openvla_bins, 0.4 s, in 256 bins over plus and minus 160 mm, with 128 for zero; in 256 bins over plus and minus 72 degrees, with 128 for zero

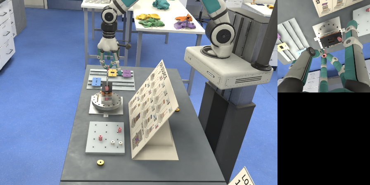R -152 -133 1366, -8 86 50, -93 12 -36, 9, tips 0 -11 146, 95 -31 143, 8 11 146, -7 11 146, -90 -29 145. Base. Camera 793, 8 -86 -50

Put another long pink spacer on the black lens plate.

127 135 132 128 128 128 0 128 128 128 128 128 128 128 128 128 128 128 128 129 128 128 128 128 128
